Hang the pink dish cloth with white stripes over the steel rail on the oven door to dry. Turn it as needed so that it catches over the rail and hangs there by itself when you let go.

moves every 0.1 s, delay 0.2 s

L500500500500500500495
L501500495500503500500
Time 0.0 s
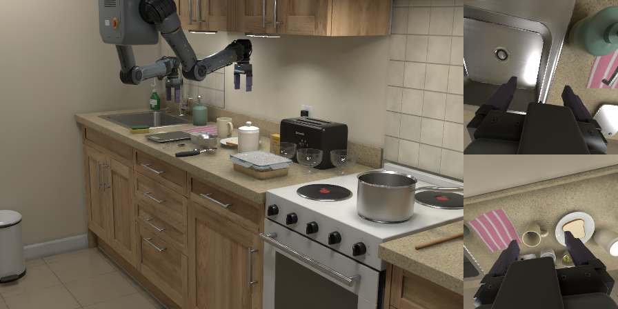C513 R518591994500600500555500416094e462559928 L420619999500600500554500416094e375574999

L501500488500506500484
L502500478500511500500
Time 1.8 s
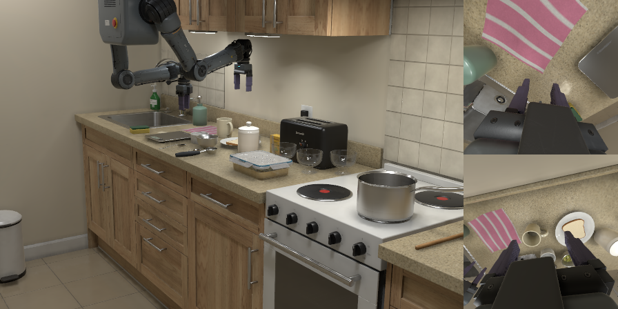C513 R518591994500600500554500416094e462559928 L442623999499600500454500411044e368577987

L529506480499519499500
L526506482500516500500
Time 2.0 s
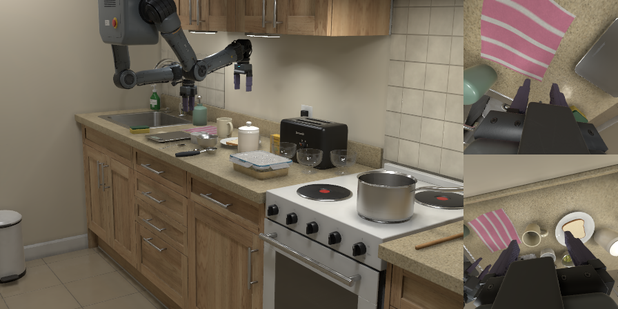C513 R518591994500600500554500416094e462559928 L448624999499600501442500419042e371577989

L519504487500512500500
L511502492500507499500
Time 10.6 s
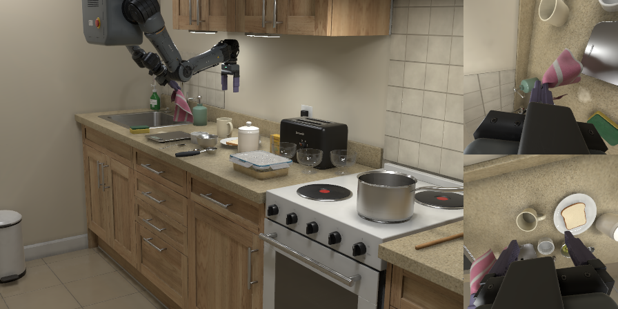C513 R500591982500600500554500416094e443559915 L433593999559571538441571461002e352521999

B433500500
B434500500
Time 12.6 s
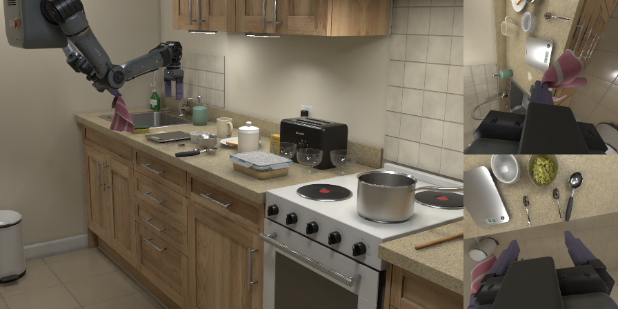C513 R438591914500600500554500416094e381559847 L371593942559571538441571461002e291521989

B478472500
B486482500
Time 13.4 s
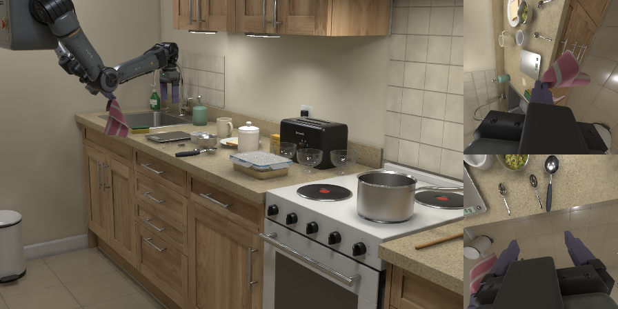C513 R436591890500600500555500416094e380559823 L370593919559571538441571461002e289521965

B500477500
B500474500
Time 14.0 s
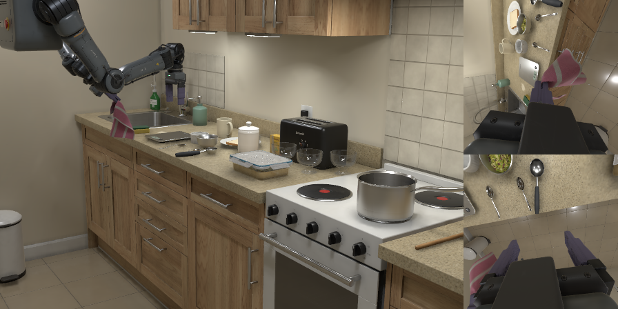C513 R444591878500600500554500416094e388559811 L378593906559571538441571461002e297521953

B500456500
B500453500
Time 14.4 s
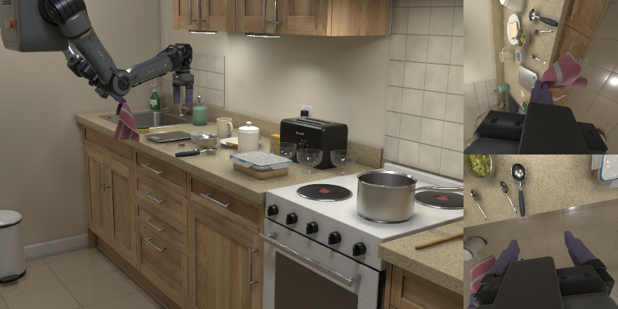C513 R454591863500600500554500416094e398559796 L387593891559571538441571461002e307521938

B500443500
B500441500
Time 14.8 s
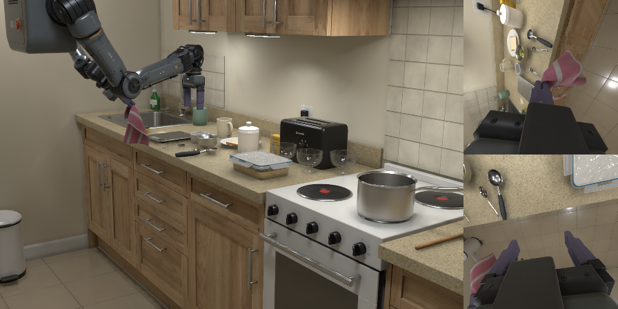C513 R467591843500600500554500416094e411559776 L400593871559571538441571461002e320521918

B500434501
B500433501
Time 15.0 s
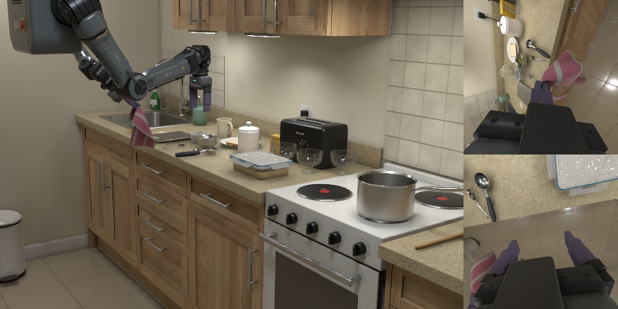C513 R474591832500600500554500416094e418559765 L408593860559571538441571461002e327521907

B500431500
B500429500
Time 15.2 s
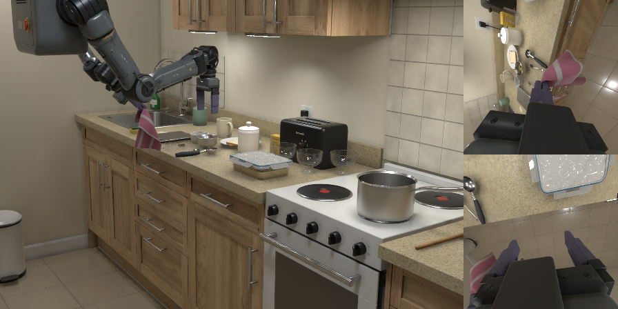C513 R482591819500600500555500416094e426559753 L416593848559571538441571461002e335521895

B500428500
B500427500
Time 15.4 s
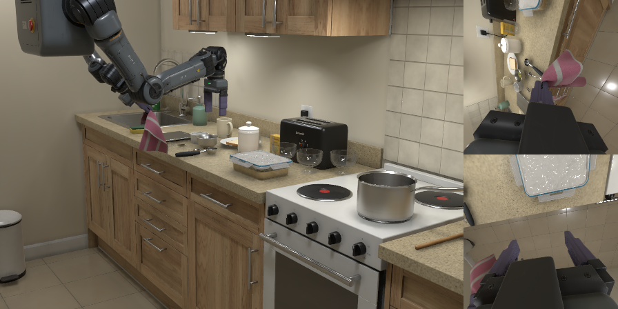C513 R491591807500600500555500416094e434559740 L424593835559571538441571461002e343521882

B500426500
B500426500
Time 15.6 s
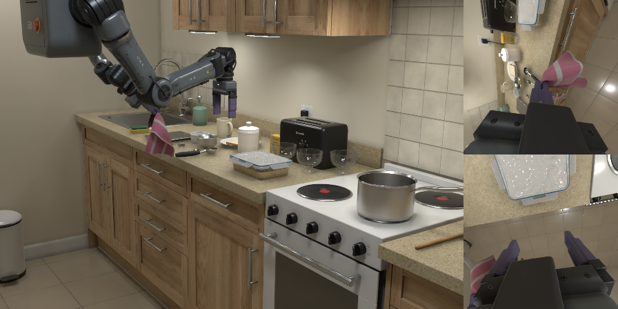C513 R499591793500600500555500416094e443559727 L433593822559571538441571461002e352521868

B500426500
B500426500
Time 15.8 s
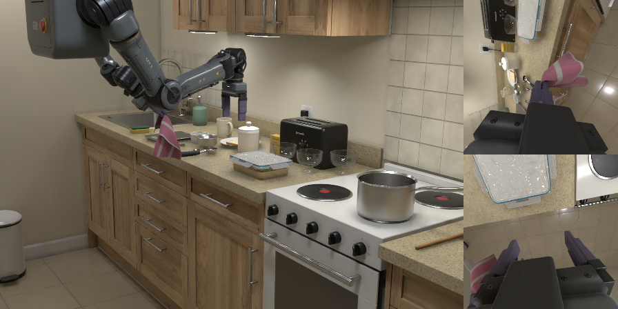C513 R508591780500600500555500416094e452559713 L442593808559571538441571461002e361521855

B500425500
B500425500
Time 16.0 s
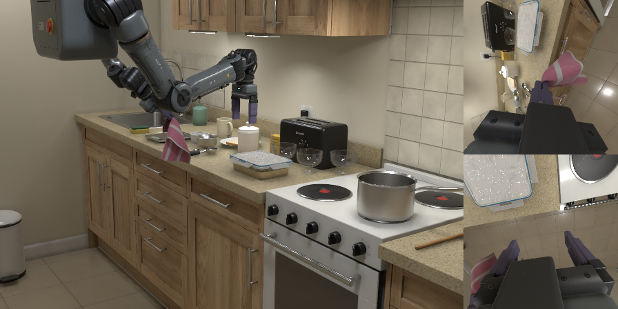C513 R517591766500600500555500416094e461559699 L450593794559571538441571461002e370521841

B500427500
B500428500
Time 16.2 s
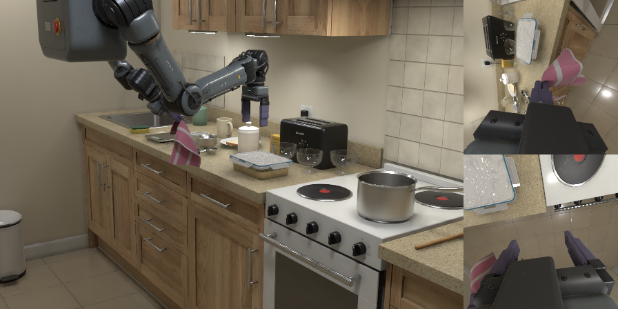C513 R526591752500600500555500416094e470559685 L460593780559571538441571461002e379521827

B500429500
B500429501
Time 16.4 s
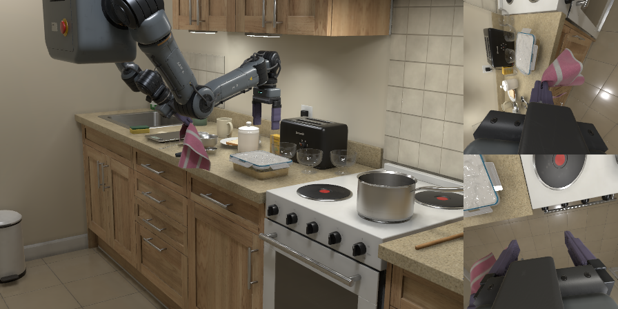C513 R535591738500600500555500416094e479559671 L469593766559571538441571461002e388521813

B500431501
B500433500
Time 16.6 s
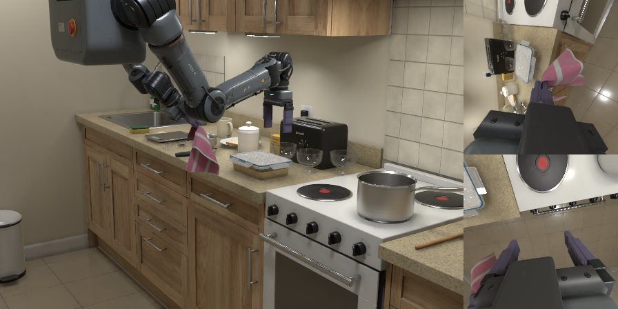C513 R544591725500600500555500416094e487559658 L477593753559571538441571461002e396521800

B500435500
B500437500
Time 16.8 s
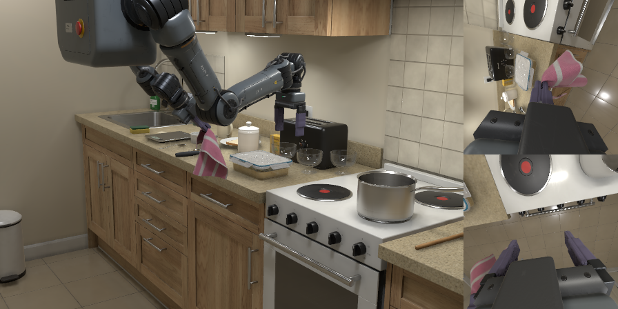C513 R552591712500600500555500416094e496559645 L485593740559571538441571461002e405521787

B500440500
B500442500
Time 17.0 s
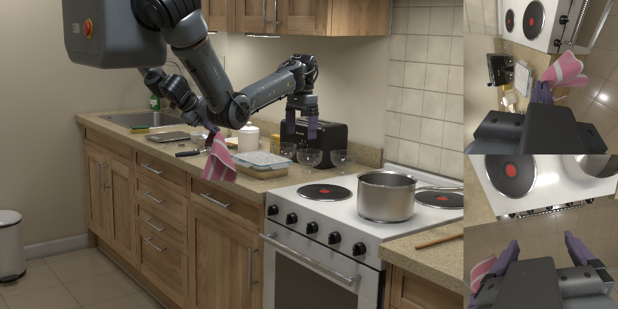C513 R560591700500600500555500416094e504559633 L493593728559571538441571461002e413521775

B500445500
B500448500
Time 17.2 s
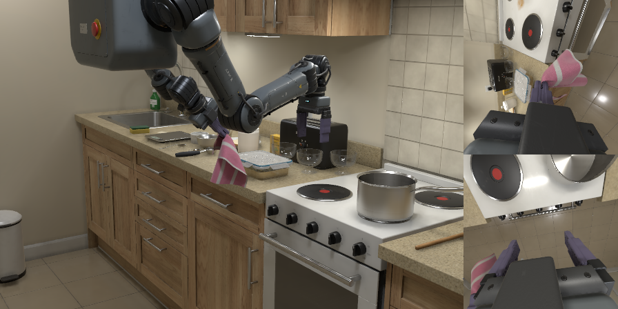C513 R568591689500600500555500416094e511559622 L501593717559571538441571461002e420521764

B500451500
B500453500
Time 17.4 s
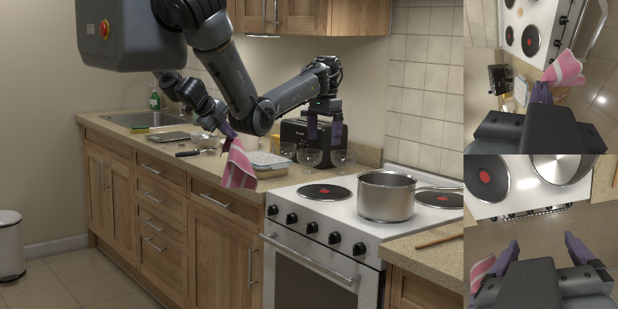C513 R574591678500600500555500416094e518559612 L508593707559571538441571461002e427521753

B500457500
B500461500
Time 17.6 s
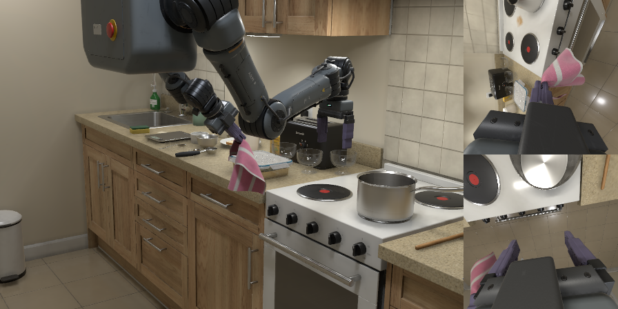C513 R580591669500600500555500416094e524559602 L514593697559571538441571461002e433521744

B500464500
B500468500
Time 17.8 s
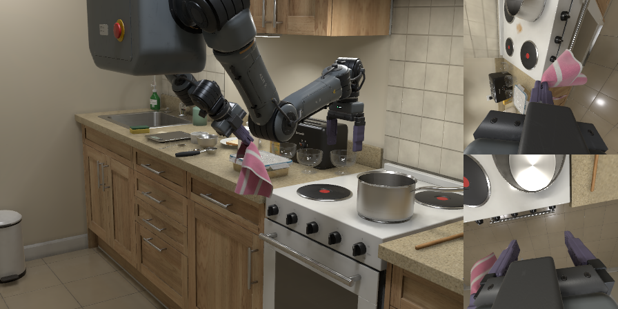C513 R586591661500600500555500416094e529559594 L519593689559571538441571461002e438521736

B500472500
B500476500
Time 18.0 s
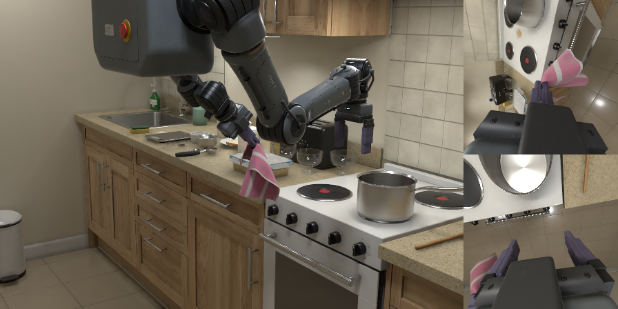C513 R590591654500600500555500416094e534559588 L523593683559571538441571461002e443521729

B500479500
B500483500
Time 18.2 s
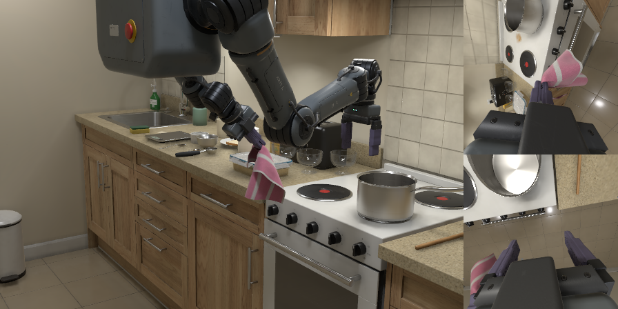C513 R594591649500600500555500416094e537559582 L527593677559571538441571461002e446521724

B500488500
B500492500
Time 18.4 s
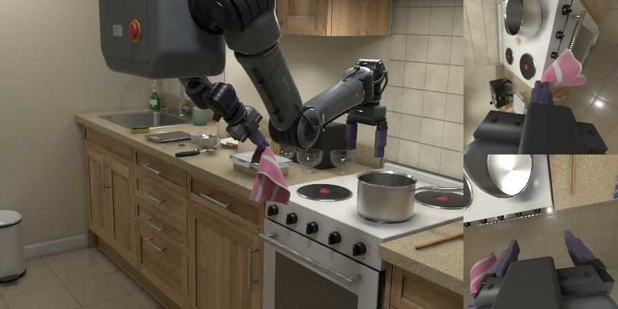C513 R596591645500600500555500416094e540559578 L529593673559571538441571461002e449521720

hold
hold
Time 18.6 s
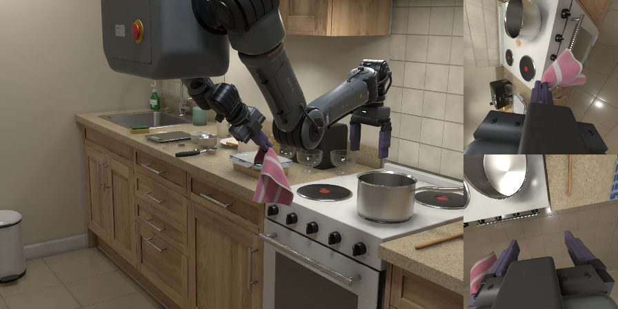C513 R598591642500600500555500416094e541559576 L531593671559571538441571461002e450521717

hold
hold
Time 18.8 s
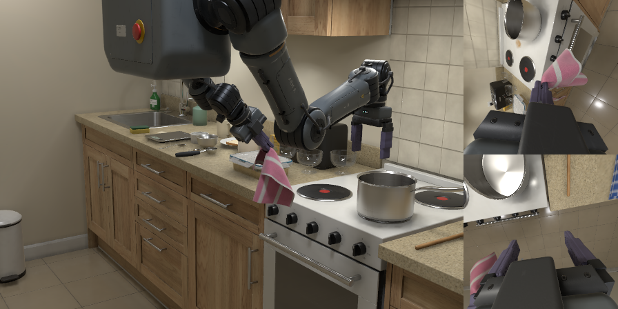C513 R598591642500600500555500416094e542559575 L532593670559571538441571461002e451521717

hold
hold
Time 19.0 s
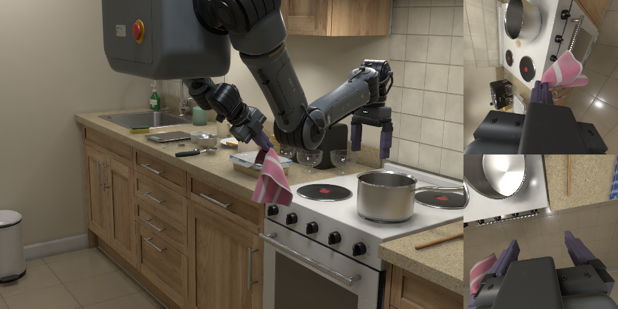C513 R598591642500600500555500416094e542559575 L531593670559571538441571461002e451521717

hold
hold
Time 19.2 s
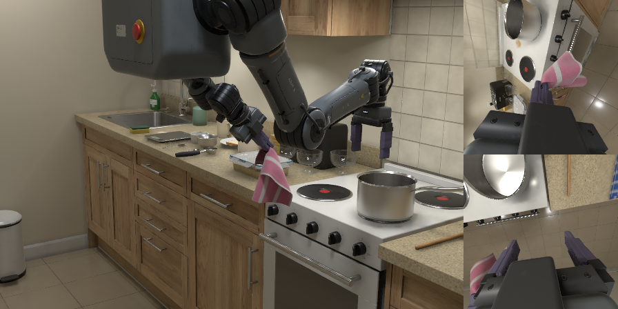C513 R598591642500600500555500416094e542559575 L531593670559571538441571461002e451521717

hold
hold
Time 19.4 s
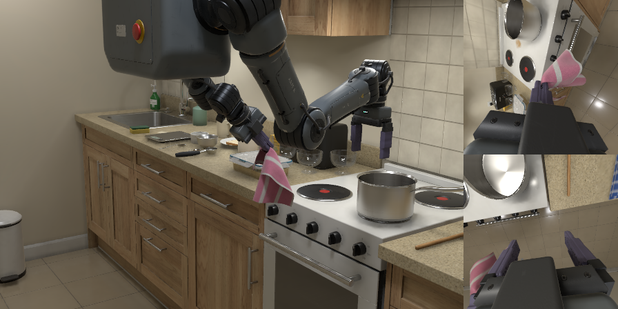C513 R598591642500600500555500416094e542559575 L531593670559571538441571461002e451521717

hold
hold
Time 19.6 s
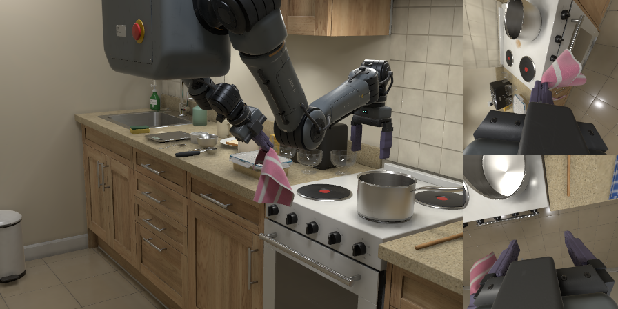C513 R598591642500600500555500416094e542559575 L531593670559571538441571461002e451521717

R500502500 L500502500
R500507500e500507500 L500507500e500507500
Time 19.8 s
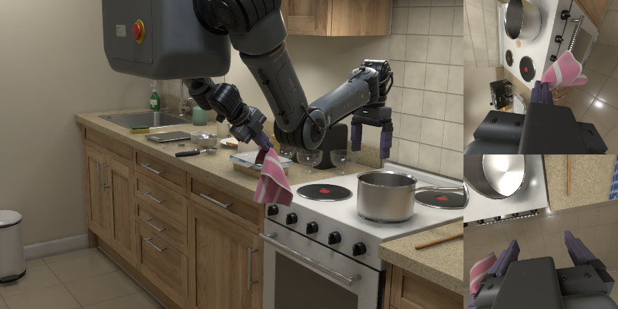C513 R598591642500600500555500416094e542559575 L531593670559571538441571461002e451521717

R500515500e500516500 L500515500e498517500
R499522499e500522500 L499523499e501521500
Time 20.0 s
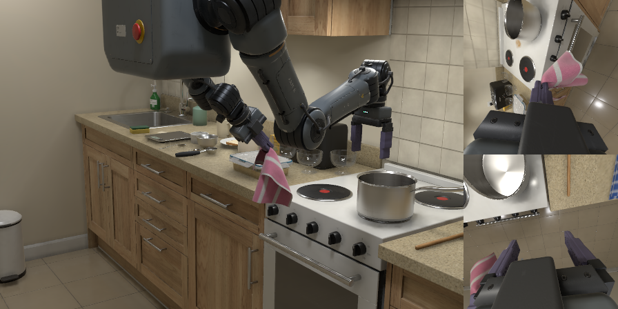C513 R598591642500600500555500416094e542559575 L531593670559571538441571461002e451520717

R500526500e500522499 L500525500e507518501
R501525501e500521499 L500524501e506518500
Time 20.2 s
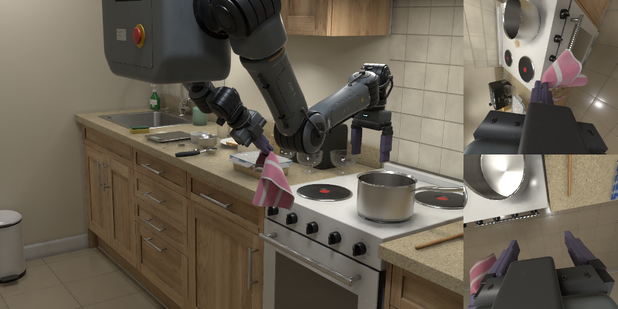C513 R598594642500600500555500416094e542563575 L531597670559571538441570461002e451524717

R500522500e500520500 L500522500e502520500
R500520500e500520500 L500520500e500520500
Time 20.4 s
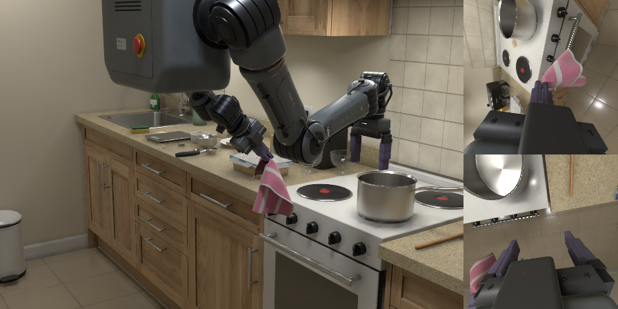C513 R598600642500600500555500416094e542568575 L532602670559571539441571461002e452528717

R500518500e500520500 L500518500e498521500
R500513500e500519501 L500513500e492523500
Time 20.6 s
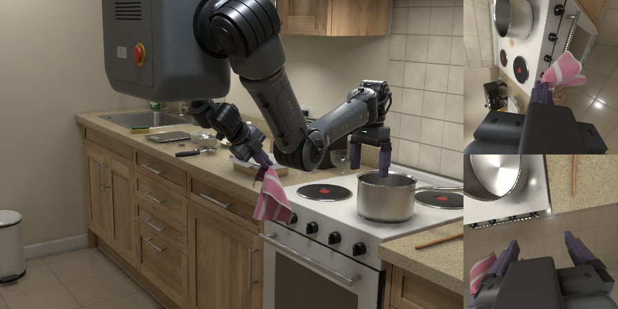C513 R598605642500600500555500416094e542572575 L531607670559571538441571461002e453533717

hold
R500500500 L500501500
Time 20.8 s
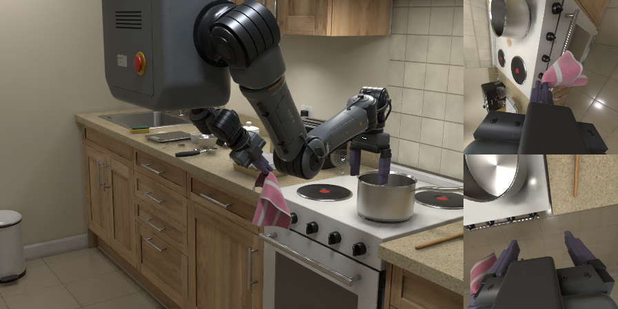C513 R598609642500600500555500416094e542577575 L531612670559571538441571461002e452537717

hold
hold
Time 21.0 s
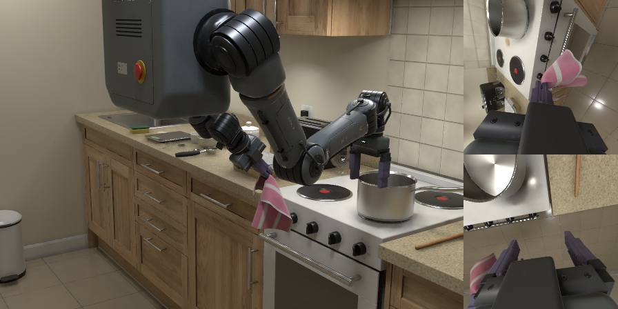C513 R598611642500600500555500416094e542579575 L531613670559571538441571461002e450541717

hold
L501501501
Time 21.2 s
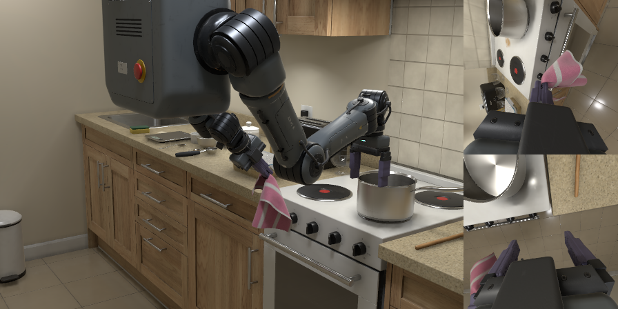C513 R598610642500600500555500416094e542579575 L531613670559571538441571461002e451540717

L503506508
L505512517
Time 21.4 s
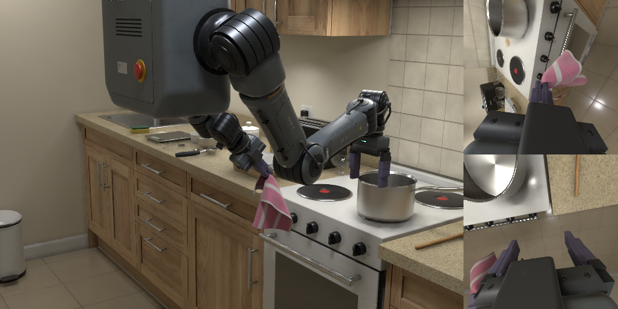C513 R598611642500600500555500416094e542579575 L531613670559571538441571461002e451540717

L507520528
L511525536
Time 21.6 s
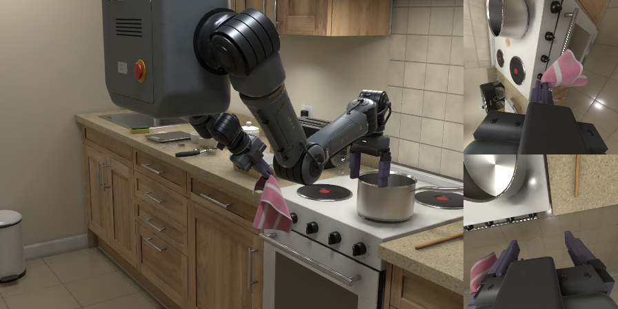C513 R598611642500600500555500416094e542579575 L532614671559571539441571461002e449542716

L514525537
L518521534
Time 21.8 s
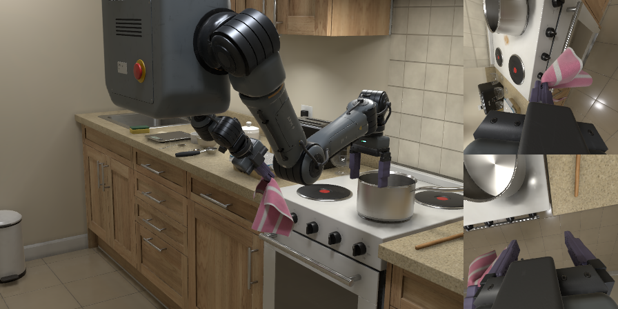C513 R598611642500600500555500416094e542579575 L534618677559571539441571461002e443545715

L524515528e510502500
L529509524
